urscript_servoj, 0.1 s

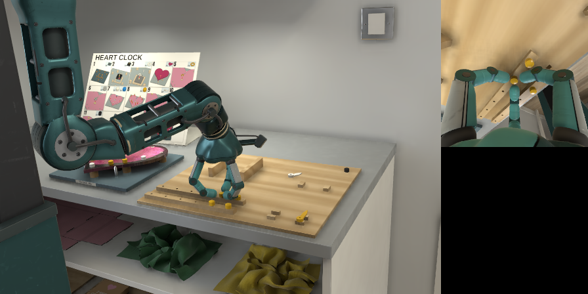R joints 23 -10 112 23 -68 144, 366 -79 878, 0 0 -100, -98 -18 0, 21, tips 0 -19 136, 16 9 136, -16 9 137. Torso joints 800. Base. Camera -411 -641 1314, 77 55 -32, 56 -82 -7
servoj([0.4069, -0.1818, 1.9488, 0.3979, -1.1924, 2.5131])
rq_move(219)
set_thumb([0.000, -0.019, 0.136])
set_index([0.016, 0.009, 0.136])
set_middle([-0.016, 0.009, 0.137])
set_torso([0.800])
set_base([0.000, 0.000, 0.0000])

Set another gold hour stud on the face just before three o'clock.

servoj([0.4055, -0.1831, 1.9439, 0.3979, -1.1850, 2.5099])
set_index([0.016, 0.010, 0.136])
set_middle([-0.017, 0.009, 0.137])
set_base([0.000, 0.000, 0.0001])
